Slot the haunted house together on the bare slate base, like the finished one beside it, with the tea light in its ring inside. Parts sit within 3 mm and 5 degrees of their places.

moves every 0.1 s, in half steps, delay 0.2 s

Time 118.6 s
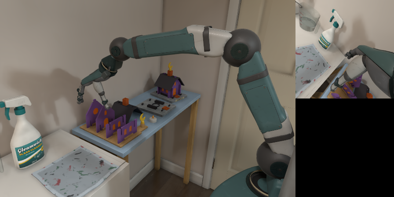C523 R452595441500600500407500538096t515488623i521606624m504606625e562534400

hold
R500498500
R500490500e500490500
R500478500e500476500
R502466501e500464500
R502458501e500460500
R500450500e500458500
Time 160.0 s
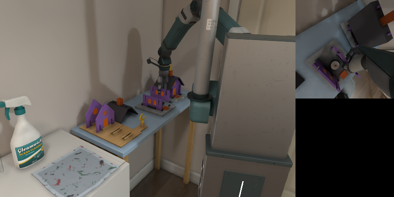C523 R518632564475579444536562570000t520558616i523568595m505570601e558512517

hold
R500508496503500502500
R501516494505500503500
R500518496505500503500
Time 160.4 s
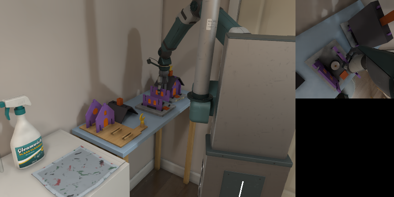C523 R518632564475579444536561570000t520558616i523568595m505570601e558512517

R501518498
R500516500
R502512501
R503508499t506510494
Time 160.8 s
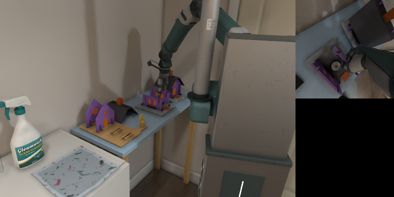C523 R518636563473580447535560572000t520558616i523568595m505570601e557512517

R507506497
R505504499497500498500
R501504503495500497500t504509494
R497506505493500496500t503508494
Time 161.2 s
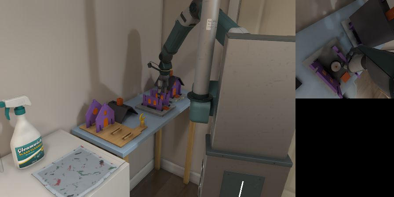C523 R519638563473580447535560572000t522559616i523568595m505570601e557513517

R497508505493500496500t502508494
R497508505
hold
hold
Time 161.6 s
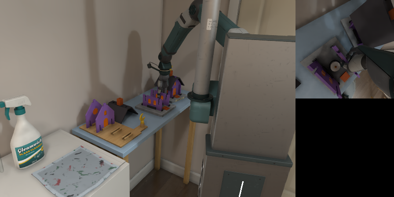C523 R519639563475578443536562570000t524558616i523568595m505569601e557516519

hold
R498500499500498500500
R501498498
hold
R504500498
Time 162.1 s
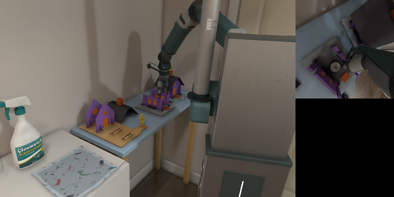C523 R519639564476578443536562570000t524558616i523568595m505569601e557516519

R503502499498500499500
R500504500497500498500
R500504500497500498500
hold
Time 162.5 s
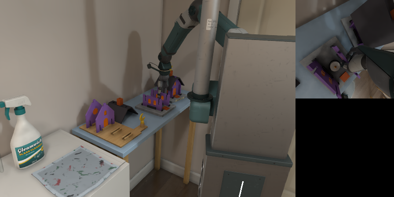C523 R519639563476578442536562570000t524558616i523568595m505569601e557516519

hold
R500502500498498499500
R499504502497496498500
R499504502495498497500
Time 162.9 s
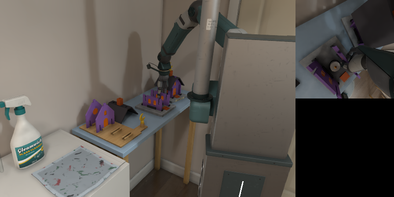C523 R519639563477577441536563569000t525558616i523568595m505569601e556517520

R499504502
R500504500498500499500
hold
hold
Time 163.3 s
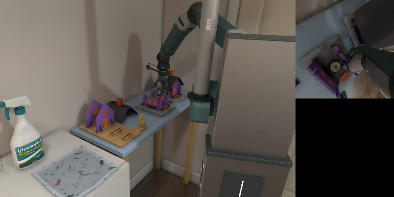C523 R519640564479576439537564567000t525558616i523568595m505569601e556519520

R500502500t502487506i500500501
hold
Rt502487506
Rt500486505i500500499
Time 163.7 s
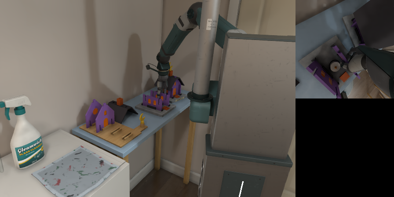C523 R519640564479576439536564567000t526554618i523568596m505568601e556520521

Rt498486504
Rt497488504
Rt495494502
Rt495500501
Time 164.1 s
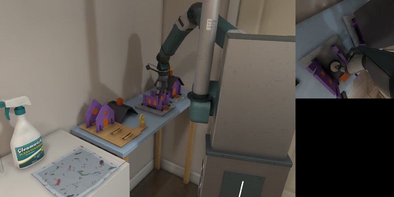C523 R519640564479576438536564567018t525535625i523568595m505568602e556520521

Rt494504500
Rt494505499
hold
hold
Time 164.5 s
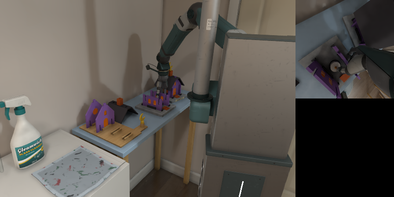C523 R519640564479576438536564567018t519536626i523568595m505568602e556520521

R502478501
R501456503t499501500
R496430500500496500500
R484420488500490500500
